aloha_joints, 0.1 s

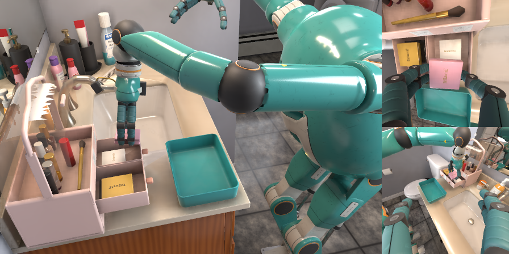R joints -5 101 64 135 123 -46 86, 372 -160 313, 49 73 -49, 85 -51 9, 126, tips 0 -75 146, 12 74 147, -12 74 147. L joints 119 38 -77 69 -95 100 -40, 612 86 138, 18 21 -96, -8 -97 -23, 56, tips 0 36 145, 12 -36 146, -12 -36 146. Torso joints 422. Camera 573 783 642, -14 -80 -59, -98 20 -5
[2.082, 0.660, -1.337, 1.200, -1.649, 1.738, -0.701, 0.44, 0.000, 0.036, 0.145, 0.012, -0.036, 0.146, -0.012, -0.036, 0.146, -0.088, 1.772, 1.118, 2.356, 2.153, -0.801, 1.508, 1.00, 0.000, -0.075, 0.146, 0.012, 0.074, 0.147, -0.012, 0.074, 0.147, 0.422]

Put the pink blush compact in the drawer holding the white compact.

[2.093, 0.592, -1.352, 1.040, -1.661, 1.745, -0.697, 0.32, 0.000, 0.027, 0.144, 0.012, -0.030, 0.146, -0.012, -0.029, 0.145, -0.088, 1.771, 1.118, 2.356, 2.154, -0.801, 1.507, 1.00, 0.000, -0.075, 0.146, 0.012, 0.074, 0.147, -0.012, 0.074, 0.147, 0.422]
